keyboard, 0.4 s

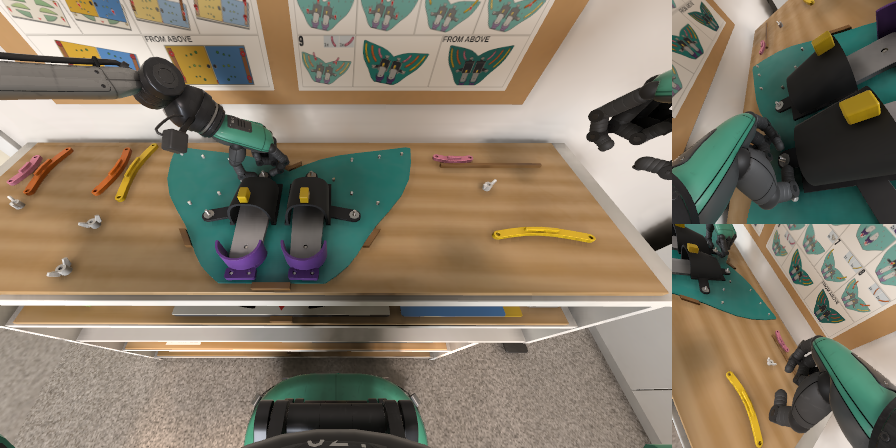R 351 207 241, -1 100 0, -52 0 85, 14, tips 17 26 107, 17 68 108, 7 43 74, -10 40 66, -21 39 59. L -150 369 377, 0 100 1, -96 0 -26, 13, tips 17 -27 107, 17 -65 108, 7 -44 65, -10 -41 58, -22 -41 52. Base. Head 0 43. Camera 387, 0 82 57, 100 0 0

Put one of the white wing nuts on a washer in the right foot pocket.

L> r6 s1 z2 thumb 0 -1 -1 index 0 2 -1 middle 0 0 5 ring 0 0 3 little 0 1 4
